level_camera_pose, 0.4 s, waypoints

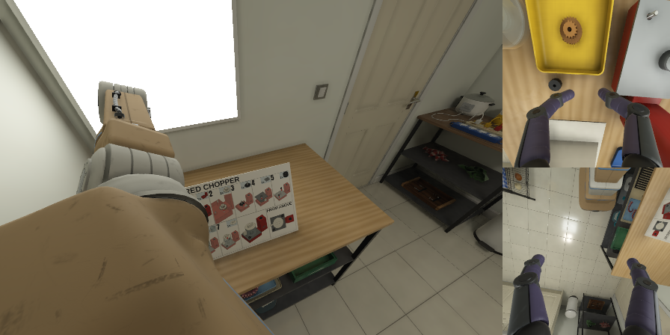R 409 162 10, 0 100 0, -54 0 84, 126, tips 0 -74 146, 0 74 147. L -348 655 360, 0 100 0, -46 0 89, 36, tips 0 27 146, 0 -26 146. Base. Head 57 40. Camera 721, 0 65 76, 100 0 0
R602540253500600500446500584126t500500500i500500500 L413664340500600500454500589036t500500500i500500500 B500500500 E500500

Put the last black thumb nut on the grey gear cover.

L421668326500600500437500577036
